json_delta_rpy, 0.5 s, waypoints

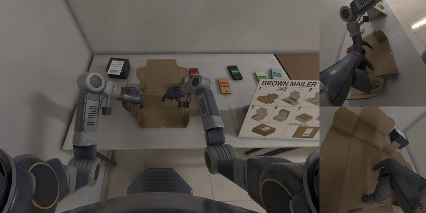R 519 -66 16, 1 0 -100, 41 91 0, 55, tips 15 -1 124, 15 95 125, 6 43 74, -10 40 66, -21 39 59. L 421 113 123, 0 -1 -100, -29 96 -1, 18, tips 15 -24 124, 15 -70 125, 7 -43 74, -10 -40 66, -21 -39 59. Base. Head 0 59. Camera 98 1 683, 51 0 -86, 0 -100 0

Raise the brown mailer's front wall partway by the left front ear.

{"right": {"position": {"x": -6.1, "y": 0.3, "z": -14.1}, "rotation": {"roll": 0.7, "pitch": 0.4, "yaw": 0.2}, "grip": 0.42, "thumb": {"thumb_x": 4.0, "thumb_y": 4.9, "thumb_z": 1.8}, "index": {"index_x": 0.9, "index_y": -2.7, "index_z": 0.5}, "middle": {"middle_x": 0.0, "middle_y": 0.0, "middle_z": 0.1}, "ring": {"ring_x": -0.1, "ring_y": -1.1, "ring_z": -1.3}, "little": {"little_x": 0.5, "little_y": 0.1, "little_z": -0.5}}, "left": {"position": {"x": -2.0, "y": -2.0, "z": -18.0}, "rotation": {"roll": 0.0, "pitch": 0.2, "yaw": -0.2}, "thumb": {"thumb_x": 0.3, "thumb_y": 0.0, "thumb_z": 0.1}, "index": {"index_x": -0.3, "index_y": -0.2, "index_z": 0.4}, "middle": {"middle_x": -0.1, "middle_y": 0.0, "middle_z": -0.1}, "ring": {"ring_x": 0.9, "ring_y": 0.0, "ring_z": 0.0}, "little": {"little_x": 0.5, "little_y": -0.1, "little_z": -0.2}}, "head": {"pan": 0.1, "tilt": 0.0}}
